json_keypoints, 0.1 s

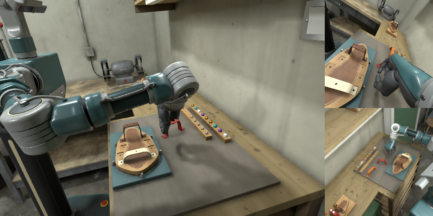R 548 -232 85, -13 -2 -99, -12 99 0, 1, tips 18 34 107, 19 55 109, 7 44 63, -10 42 56, -22 42 51. Base. Camera 559 -780 415, -1 91 -41, 100 -3 -8
{"arm": {"points": [564.1, -230.6, 203.9, 549.2, -242.8, 85.0, 546.7, -222.2, 85.0], "thumb": [17.9, 33.7, 106.8], "index": [18.6, 54.9, 108.7], "middle": [6.9, 44.0, 63.0], "ring": [-10.3, 41.8, 56.1], "little": [-21.8, 41.6, 51.1]}, "base": [0.0, 0.0, 0.000]}

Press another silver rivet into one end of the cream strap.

{"arm": {"points": [545.9, -269.8, 198.1, 527.6, -283.1, 79.8, 523.5, -263.4, 80.0], "thumb": [17.9, 39.5, 103.8], "index": [19.7, 48.6, 105.1], "middle": [6.8, 44.0, 63.4], "ring": [-10.5, 42.1, 56.0], "little": [-21.4, 41.3, 51.3]}, "base": [-0.1, -0.2, 0.000]}
